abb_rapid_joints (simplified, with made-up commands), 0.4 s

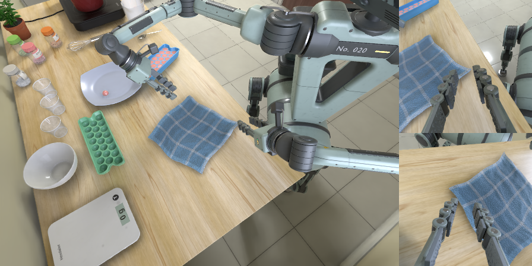R joints 95 123 -91 96 121 -115 56, 171 -542 835, -10 61 -79, 97 25 6, 31. L joints 91 -4 -96 88 -40 62 -75, 269 -262 832, -68 -38 -63, -48 87 -1, 30. Torso joints 264. Camera 645 -344 1378, -50 -10 -86, -16 99 -2
T_ROB_R: MoveAbsJ [95.4,123.2,-91.1,96.2,120.5,-115.0,55.9], v10, fine, tool0;
T_ROB_R: g_MoveTo 30.5;
T_ROB_L: MoveAbsJ [90.5,-4.0,-96.5,87.9,-40.1,61.7,-75.4], v10, fine, tool0;
T_ROB_L: g_MoveTo 30.0;
Set_torso [264.3];

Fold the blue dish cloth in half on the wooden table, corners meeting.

T_ROB_R: MoveAbsJ [82.5,126.1,-92.8,91.7,127.9,-112.0,50.4], v150, fine, tool0;
T_ROB_L: MoveAbsJ [87.6,-4.8,-97.1,87.6,-39.8,58.9,-75.3], v50, fine, tool0;
